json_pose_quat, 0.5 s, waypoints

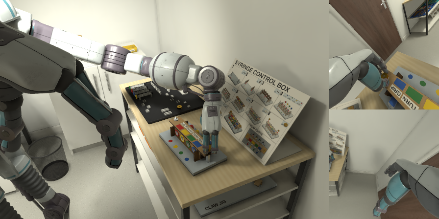R 592 -365 533, 0 0 -100, 100 0 0, 119, tips 21 -14 152, 30 130 154, 6 130 155. L 785 134 98, 0 -1 -100, -13 99 -1, 14, tips 23 -41 152, 35 -78 154, 8 -73 153. Base. Camera 769 -581 729, -16 82 -54, 99 14 -7
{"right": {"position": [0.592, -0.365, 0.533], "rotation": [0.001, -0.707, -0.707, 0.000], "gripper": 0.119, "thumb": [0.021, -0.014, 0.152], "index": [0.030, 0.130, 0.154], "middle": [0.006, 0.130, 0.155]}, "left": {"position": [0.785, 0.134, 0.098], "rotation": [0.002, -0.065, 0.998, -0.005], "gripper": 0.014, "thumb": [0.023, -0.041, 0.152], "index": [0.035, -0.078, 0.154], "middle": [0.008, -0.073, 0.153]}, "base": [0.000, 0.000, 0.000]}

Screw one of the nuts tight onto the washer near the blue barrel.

{"right": {"position": [0.591, -0.364, 0.534], "rotation": [0.000, -0.707, -0.708, -0.001]}, "left": {"position": [0.784, 0.134, 0.098], "rotation": [-0.001, 0.010, 1.000, 0.000], "gripper": 0.000, "thumb": [0.017, -0.068, 0.142], "index": [0.031, -0.061, 0.149], "middle": [0.008, -0.063, 0.149]}}
